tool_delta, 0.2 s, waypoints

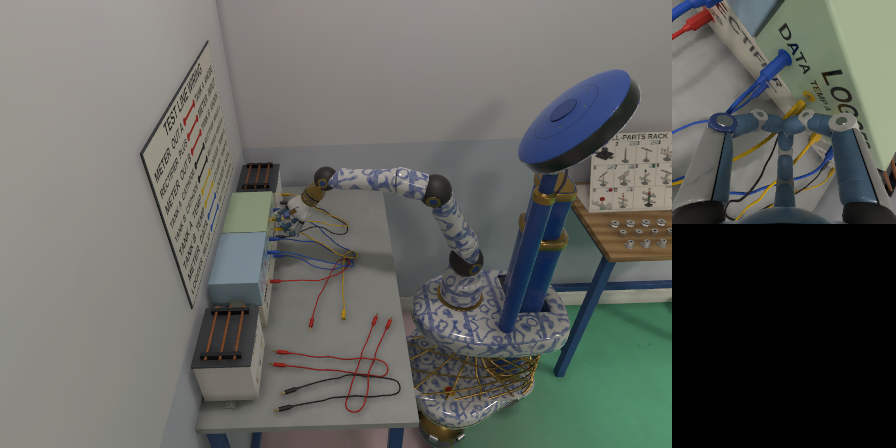R -203 1001 1225, -59 81 5, -33 -29 90, 0, tips 0 -9 133, 6 3 130, -6 6 134. Base. Camera 1134, -2 63 78, 100 3 0

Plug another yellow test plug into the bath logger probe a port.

R502500500500500500499t500510492i491495492m514490487 B500500500
